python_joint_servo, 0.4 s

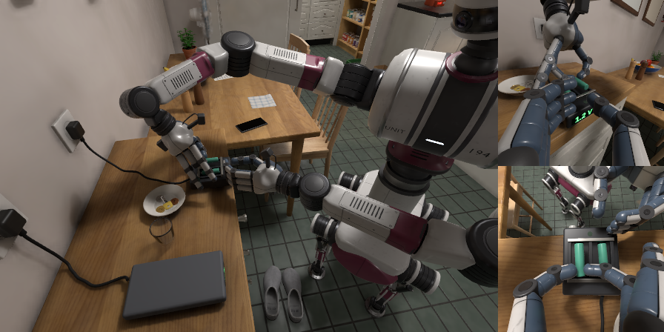R joints 145 65 43 70 -51 -107 -47, 500 -502 53, -37 36 -86, 69 72 0, 8, tips 0 -14 129, 23 94 137, 0 11 130, -23 94 137. L joints 90 -13 87 77 -2 7 -15, 482 -416 62, 9 -99 -7, -100 -9 -1, 15, tips 0 18 145, 23 -15 146, 0 -15 146, -23 -14 146. Torso joints 120. Camera 840 -78 502, -58 -46 -67, -58 81 -4
right.servo_j([2.527, 1.134, 0.746, 1.218, -0.882, -1.862, -0.815])
right.gripper.move(0.008)
right.move_thumb(0.000, -0.014, 0.129)
right.move_index(0.023, 0.094, 0.137)
right.move_middle(0.000, 0.011, 0.130)
right.move_ring(-0.023, 0.094, 0.137)
left.servo_j([1.576, -0.233, 1.526, 1.351, -0.030, 0.119, -0.265])
left.gripper.move(0.015)
left.move_thumb(0.000, 0.018, 0.145)
left.move_index(0.023, -0.015, 0.146)
left.move_middle(0.000, -0.015, 0.146)
left.move_ring(-0.023, -0.014, 0.146)
torso.move(0.120)

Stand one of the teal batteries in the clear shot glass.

right.servo_j([2.522, 1.128, 0.798, 1.192, -0.894, -1.917, -0.798])
right.gripper.move(0.000)
right.move_thumb(0.000, -0.010, 0.127)
right.move_index(0.023, 0.083, 0.143)
right.move_middle(0.000, 0.007, 0.128)
right.move_ring(-0.023, 0.087, 0.141)
left.servo_j([1.561, -0.235, 1.524, 1.340, -0.032, 0.112, -0.266])
left.move_index(0.023, -0.016, 0.146)
left.move_middle(0.000, -0.016, 0.146)
left.move_ring(-0.023, -0.016, 0.146)
torso.move(0.122)
